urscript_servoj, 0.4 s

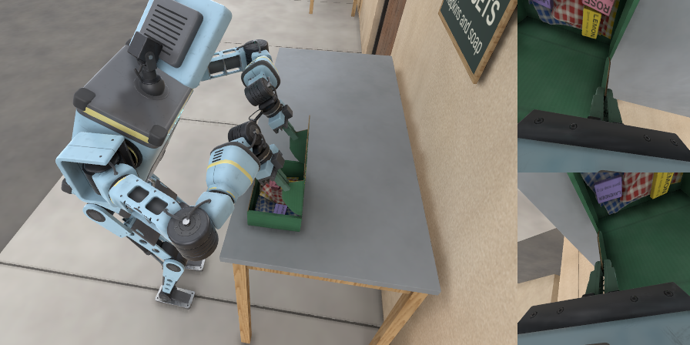R joints 120 33 -81 118 60 -96 85, 541 -118 210, 59 -4 -81, 8 100 1, 4. L joints 124 34 -85 118 61 -93 87, 542 123 211, 59 5 -80, -10 100 -1, 4. Torso joints 387. Base. Camera 583 -818 973, -12 69 -71, 98 17 0
servoj([2.0978, 0.5808, -1.4125, 2.0527, 1.0402, -1.6698, 1.4882]) # right
rq_move(246) # right
servoj([2.1669, 0.5977, -1.4905, 2.0594, 1.0694, -1.6240, 1.5269]) # left
rq_move(246) # left
set_torso([0.387])
set_base([0.000, 0.000, 0.0000])

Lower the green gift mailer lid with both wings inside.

servoj([2.0765, 0.6030, -1.4846, 2.2094, 0.8542, -1.6910, 1.6226]) # right
rq_move(240) # right
servoj([2.1386, 0.6154, -1.5464, 2.2166, 0.8781, -1.6616, 1.6653]) # left
rq_move(255) # left
set_torso([0.388])
set_base([0.000, 0.000, 0.0001])
